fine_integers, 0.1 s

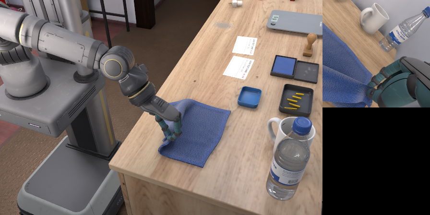R 158 565 851, 1 3 -100, 7 100 3, 0, tips 14 38 101, 19 49 105, 3 45 104. Camera 641 787 1411, -67 -33 -66, -40 92 -5
15764,56537,85066,1073,31341,481,0,1365,3825,10133,1875,4888,10519,267,4481,10389

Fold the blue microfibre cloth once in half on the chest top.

16336,60277,83375,1087,31317,550,0,1710,6414,8514,1590,2491,9311,361,3582,9856
